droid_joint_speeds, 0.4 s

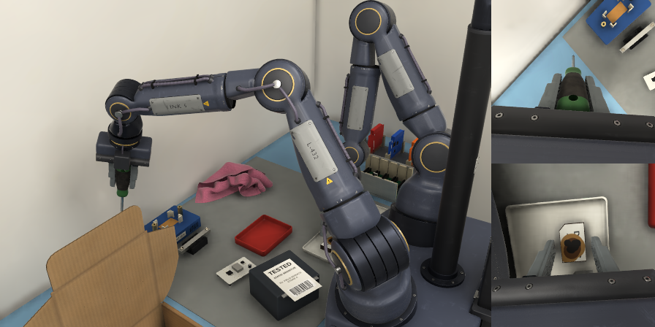R joints -9 38 -2 145 -2 -5 105, 264 -91 33, 4 33 -94, 99 -12 0, 50. L joints -35 51 -70 66 38 68 100, 629 244 275, 29 -3 -96, -78 -58 -22, 32. Torso joints 579. Base. Camera -202 952 939, 49 -70 -52, -83 -55 -5

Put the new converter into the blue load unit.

[0.85, -0.57, 0.18, 0.03, -0.25, 0.53, -0.45, 0.55, 0.01, 0.00, 0.00, -0.01, 0.00, 0.00, 0.00, 1.00, 0.000, 0.000, 0.000, 0.000]
